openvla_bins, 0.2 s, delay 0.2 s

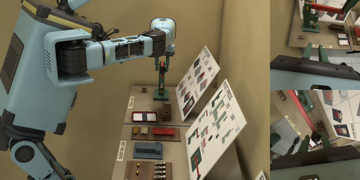R 131 -104 1900, -1 93 37, 95 12 -29, 39. L -69 -156 2057, 67 73 12, -21 34 -92, 23. Base. Camera 781, 1 -94 -35

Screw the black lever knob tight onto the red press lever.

128 128 128 128 204 159 69 128 128 128 128 128 128 54 128 128 128
